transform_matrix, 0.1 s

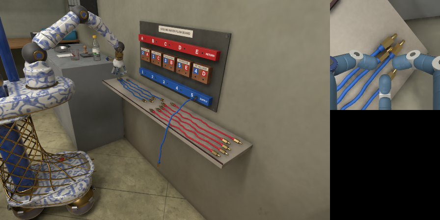R 618 204 832, 12 42 -90, 95 22 22, 24, tips 0 -20 132, 17 10 133, -18 10 133. Base. Camera -50 -1236 1314, 56 69 -46, 79 -61 4
matrix: -0.292 0.949 0.116 0.618 0.880 0.220 0.420 0.204 0.373 0.225 -0.900 0.832; gripper: 0.024; thumb: 0.000 -0.020 0.132; index: 0.017 0.010 0.133; middle: -0.018 0.010 0.133
base: 0.000 0.000 0.000

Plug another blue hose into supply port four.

matrix: -0.300 0.948 0.111 0.618 0.881 0.230 0.413 0.210 0.366 0.222 -0.904 0.828; thumb: 0.000 -0.020 0.133
